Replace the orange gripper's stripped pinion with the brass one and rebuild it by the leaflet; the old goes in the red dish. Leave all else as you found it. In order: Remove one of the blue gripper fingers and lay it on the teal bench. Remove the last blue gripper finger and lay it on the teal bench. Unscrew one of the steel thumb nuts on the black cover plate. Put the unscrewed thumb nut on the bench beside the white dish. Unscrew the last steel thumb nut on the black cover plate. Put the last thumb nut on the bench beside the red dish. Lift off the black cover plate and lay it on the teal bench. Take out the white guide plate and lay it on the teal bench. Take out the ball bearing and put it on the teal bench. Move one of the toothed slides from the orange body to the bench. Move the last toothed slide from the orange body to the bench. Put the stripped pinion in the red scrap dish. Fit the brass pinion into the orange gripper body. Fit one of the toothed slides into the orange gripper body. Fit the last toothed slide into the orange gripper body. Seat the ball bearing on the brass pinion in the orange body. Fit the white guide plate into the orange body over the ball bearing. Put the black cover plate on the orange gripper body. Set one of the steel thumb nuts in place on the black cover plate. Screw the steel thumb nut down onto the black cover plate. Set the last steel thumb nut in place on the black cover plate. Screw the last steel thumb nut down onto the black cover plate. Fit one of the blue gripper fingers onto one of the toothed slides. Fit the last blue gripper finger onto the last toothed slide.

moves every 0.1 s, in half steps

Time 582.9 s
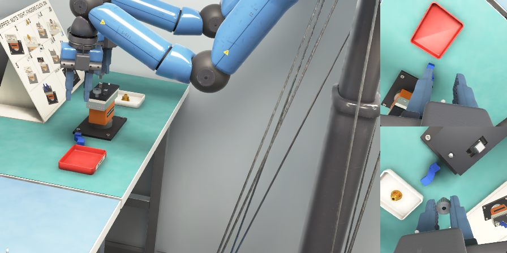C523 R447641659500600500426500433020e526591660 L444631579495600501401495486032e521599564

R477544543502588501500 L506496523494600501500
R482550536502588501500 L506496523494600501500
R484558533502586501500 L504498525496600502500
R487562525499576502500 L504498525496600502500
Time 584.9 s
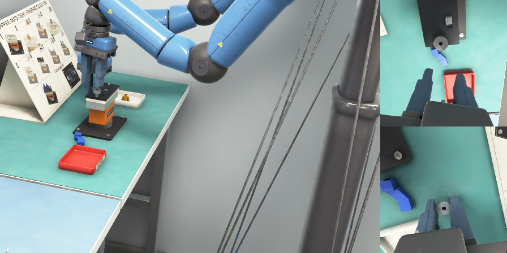C523 R441664670500600500405500531020e519585665 L449630606497600501584503446032e520597574

L505502528497600498500
L507504529497600498500
L507506529500598497500
L505510528500592497500
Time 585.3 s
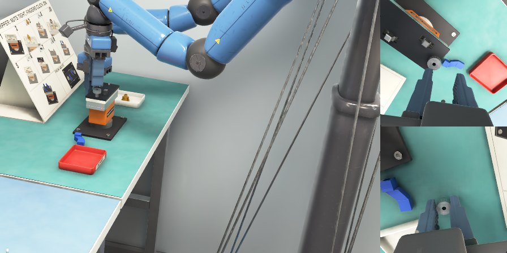C523 R441664670500600500405500531020e519585665 L451631612500600500523500403032e519596577

L504514525500584500500
L506514516500562500500
L503510507500538500500
L500506503500518500500
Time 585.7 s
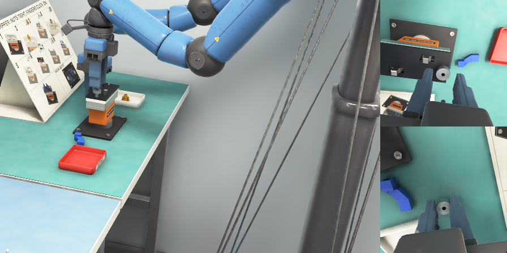C523 R441664670500600500405500531020e519585665 L451634616500600500475500403032e519595579

L500502500500506500500
hold
hold
R500506500 L501510498
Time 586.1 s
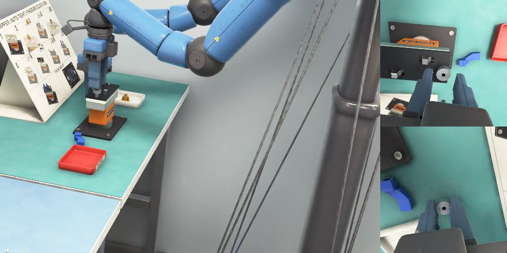C523 R441664670500600500405500531020e519585665 L451635616500600500473500404032e519595579

R500514500 L501520498
R500512500 L501518498
R500508500 L500512500
hold
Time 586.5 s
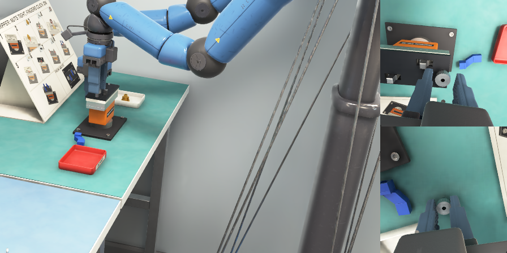C523 R441667670500600500405500531020e517584665 L451638616500600500473500404032e520596579

hold
L500498500502500501500
hold
R500500500500500500540 L500500500500500500468
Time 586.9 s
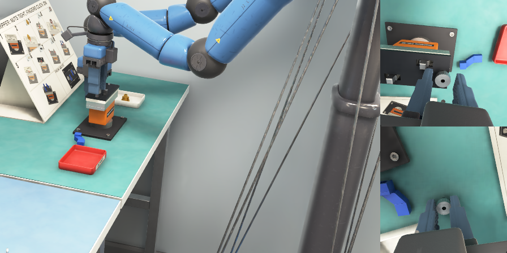C523 R441667670500600500405500531020e517584665 L451638616500600500473500404032e520596578

R500500500500500500540
R500498500500500500540
R501498498500500500540
R501500498500500500528
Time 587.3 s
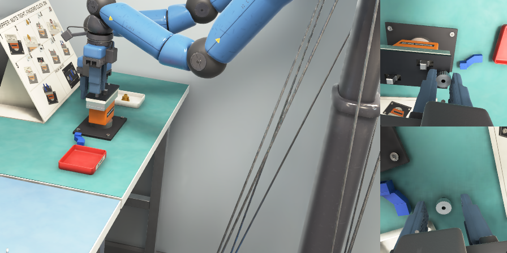C523 R441667670500600500405500531056e517584665 L451639616500600500473500404021e520596578

hold
hold
hold
R502498501 L501498498500490500500
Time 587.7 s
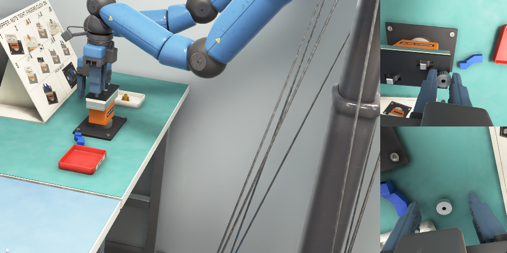C523 R441667670500600500405500531070e517583665 L451639616500600500473500404021e520596578

R502492501 L501498498500450500500
R501484498 L501498498500406500500
R504466498500498500500 L501498498500386500500
R511448498500496500500 L500498500500384500500
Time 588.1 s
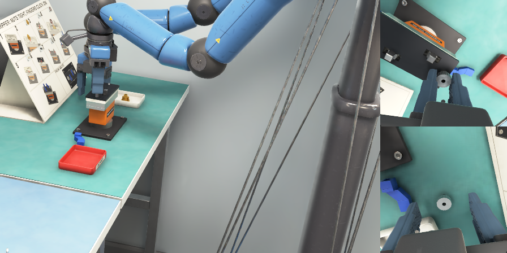C523 R442663670500600500405500531070e519585665 L451639616500600500532500405021e520596578

R525432496500492500500 L500498500500384500500
R537424492500490500500 L500498500500382500500
R548426490500490500500 L500498500500382500500
R556430490500488500500 L500498500500384500500
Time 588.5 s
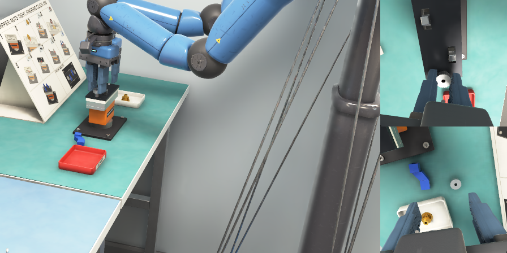C523 R449647668499600500403499525070e529593664 L451639616500600500594500466021e520596578

R553440491501490498500 L500498500500384500500
R547454492500494497500 L500498500500382500500
R535470492500496497500 L500498500500382500500
R522482496 L500498500500384500500
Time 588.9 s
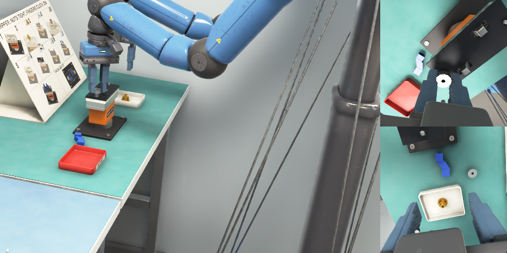C523 R459636666499600500402499519070e537598663 L451639616500600500585500552021e520596578

R511492498498498499500 L500498500500384500500
L500498500500382500500
L498498499500382500500
L498498499500384500500
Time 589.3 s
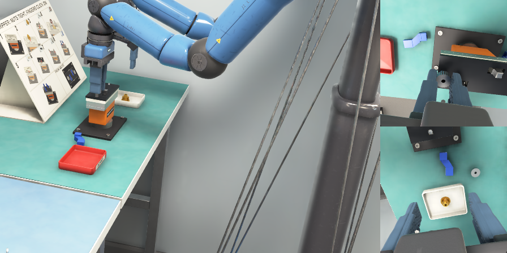C523 R461635666500600499402500518070e537599663 L451639616500600500513500599021e520596578

L498498499500384500500
L498498499500382500500
L498498499500382500500
L498498499500382500500
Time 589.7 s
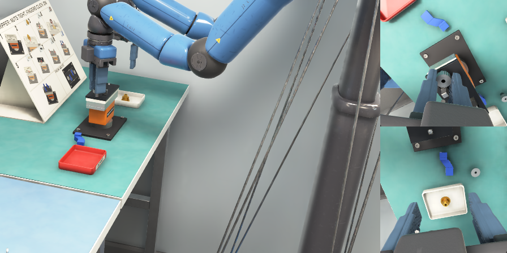C523 R461635666500600499402500518070e537598663 L451639616500600500430500572021e520596578

L498498499500384500500
L498498499500384500500
L498498499500382500500
L500498497500382500500
